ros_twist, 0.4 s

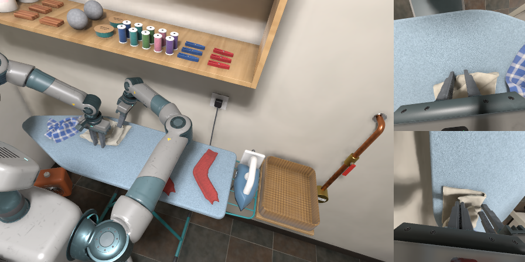R 657 54 941, -14 31 -94, -99 -1 15, 3. L 541 112 892, 0 4 -100, 1 100 4, 29. Base. Camera -109 -448 1844, 69 9 -72, 25 -96 11

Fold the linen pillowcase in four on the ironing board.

right_twist: {linear: {x: 0.000, y: 0.000, z: 0.000}, angular: {x: 0.00, y: 0.00, z: 0.00}}
right_gripper: {position: 0.001}
left_twist: {linear: {x: 0.001, y: 0.022, z: -0.002}, angular: {x: 0.01, y: 0.00, z: 0.00}}
left_gripper: {position: 0.009}
cmd_vel: {linear: {x: 0.000, y: 0.000}, angular: {z: 0.000}}
